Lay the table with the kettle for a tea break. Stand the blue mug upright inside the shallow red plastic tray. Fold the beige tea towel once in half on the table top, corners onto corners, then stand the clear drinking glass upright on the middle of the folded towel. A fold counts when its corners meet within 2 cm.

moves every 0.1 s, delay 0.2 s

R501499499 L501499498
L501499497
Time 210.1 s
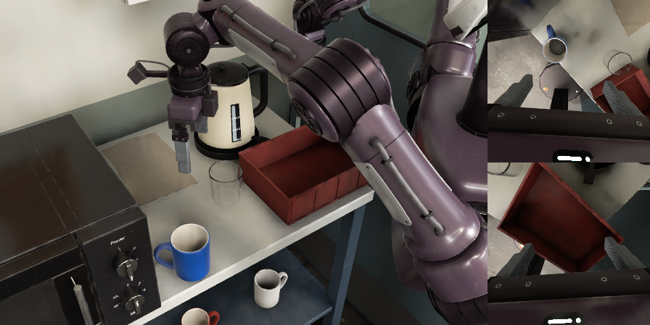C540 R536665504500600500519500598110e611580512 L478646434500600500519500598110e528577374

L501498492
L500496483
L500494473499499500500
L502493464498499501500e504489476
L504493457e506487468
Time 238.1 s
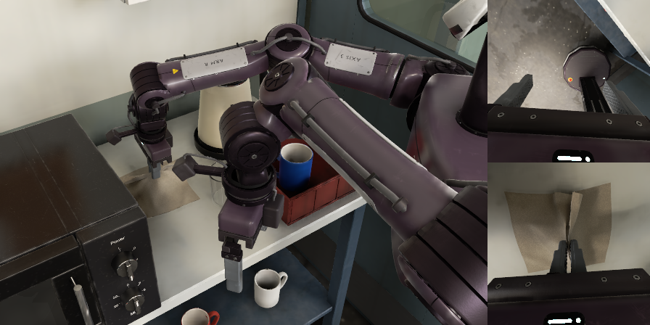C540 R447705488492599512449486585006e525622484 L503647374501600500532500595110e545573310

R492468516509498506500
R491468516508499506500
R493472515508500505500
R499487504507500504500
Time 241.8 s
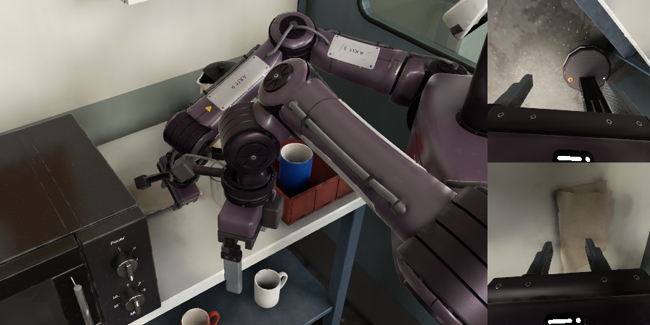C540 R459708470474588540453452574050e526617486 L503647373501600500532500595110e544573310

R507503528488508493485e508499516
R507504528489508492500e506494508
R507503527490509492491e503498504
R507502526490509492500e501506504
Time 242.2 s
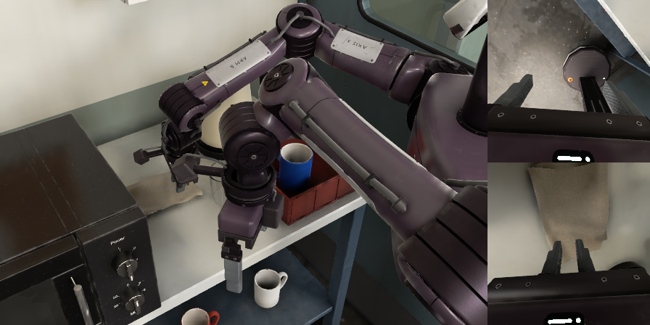C540 R462708481488596527459471586021e530616495 L502647374501600500532500595110e544573310

R507502526490509492495e498510501
R507503526491508491500e495512495
R507503524492507492495e492513490
R506502518494506494500e491512487
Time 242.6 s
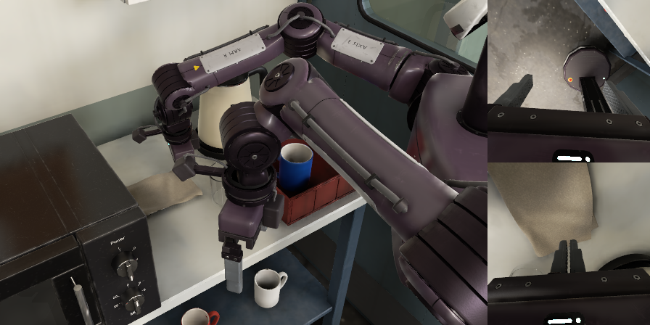C540 R465710493504599512469490594004e532617497 L503647374500600500532500595110e544573310

R504500511496504496500
R503499505
hold
R502500499500500500500
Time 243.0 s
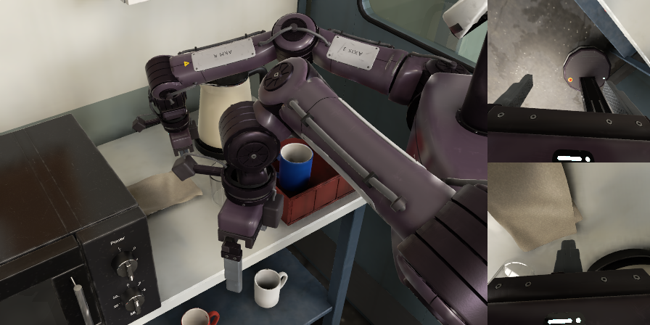C540 R466710500513599503476500597000e529621494 L503647374501600500532500595110e544573310

R502499499
R502500500
R502501500500499500500
R502503499500497500500
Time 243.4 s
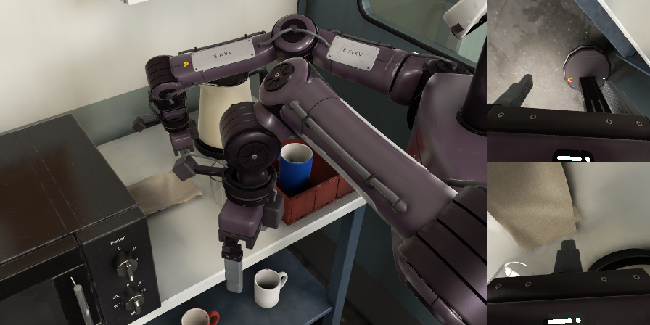C540 R466711500513599503475500597000e529621494 L503647374500600500532500595110e544573310

R502504499500496500500
R502505499500497501500
R501505500500497501500
R502504500500497500500
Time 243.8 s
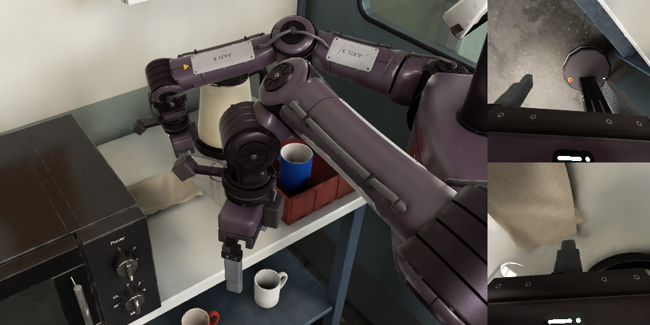C540 R466712500513599503471500596000e529622493 L503647374501600500532500595110e544573310

R501504499500497500500
R501504499500497501500
R502505499
R502505500500499500500
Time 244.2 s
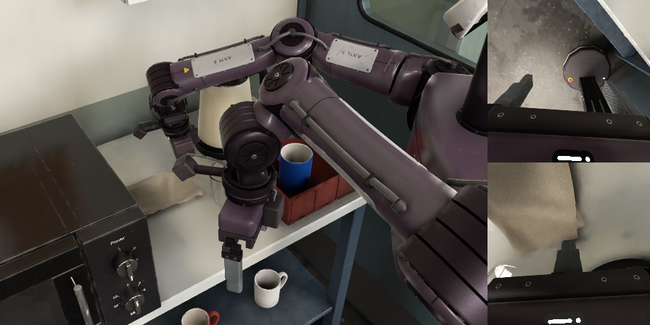C540 R466715500512599504467500594000e529623493 L503647374501600500532500595110e544573310

R502505500
R502504500
R502499499
hold
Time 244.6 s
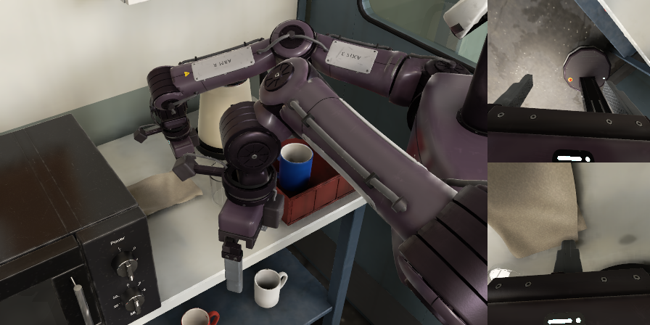C540 R466717500512599504465500594000e528624493 L503647374500600500532500595110e544573310

hold
hold
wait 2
R502501500
R502502501
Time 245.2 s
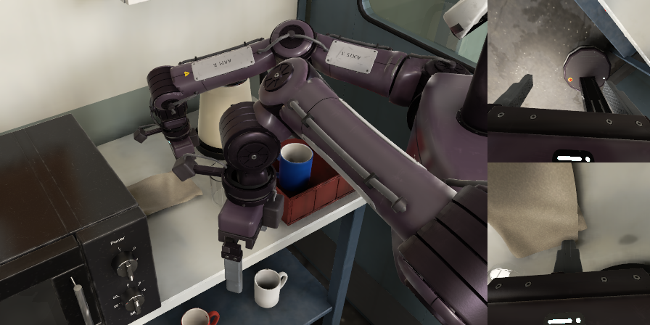C540 R466717500512599504465500594000e528624493 L503647374501600500532500595110e544573310

R500502503
R498502505
R497503506
R496501506
R499493504
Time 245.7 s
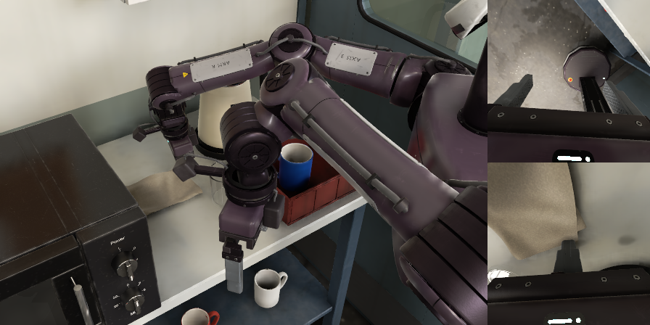C540 R464717501512599504466500594000e528625492 L503647374500600500532500595110e544573310

R500484500500499501500
R493480496499495503500
R485482491499489506500
R476488489503487509500
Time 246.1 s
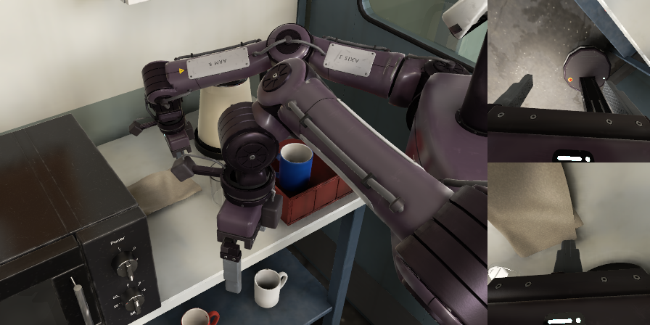C540 R461712502510599504462500593000e527624489 L502647374501600500532500595110e544573310

R473494491506489510500
R482497494504494507500
hold
hold
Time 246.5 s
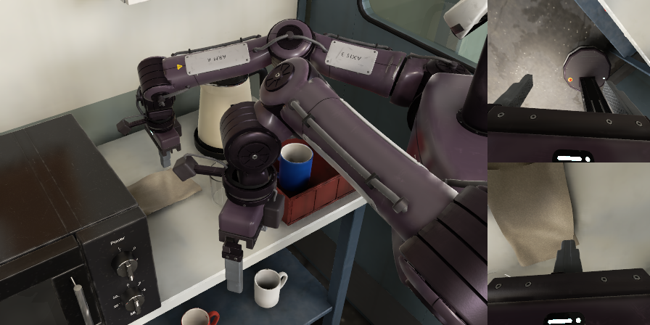C540 R451708498498600509449491586000e526621488 L503647374500600500532500595110e544573310

hold
hold
hold
R503500499
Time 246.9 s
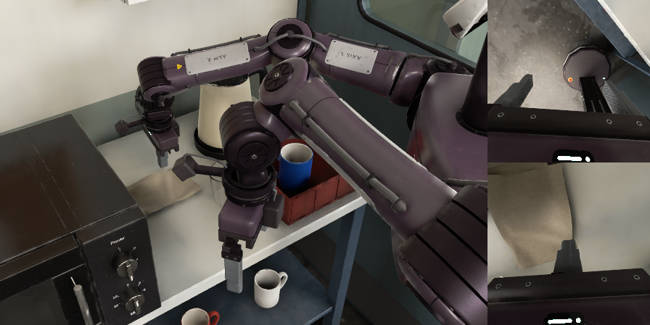C540 R451708498496599509449490585000e526621488 L503647374501600500532500595110e544573310

hold
R503499500
hold
hold
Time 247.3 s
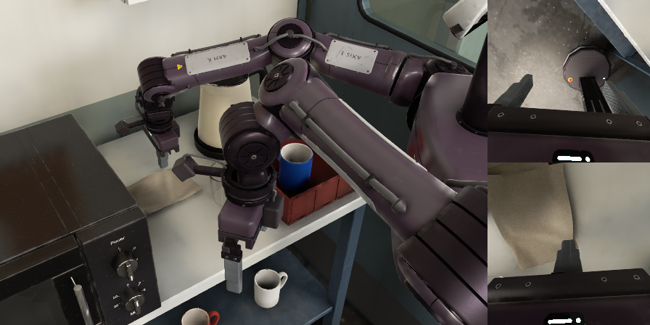C540 R451708498496599509449490585000e526621488 L503647374501600500532500595110e544573310

hold
R502500500501503501510
R501500500501508502513
R500500499501513503500
R499500499501516504521
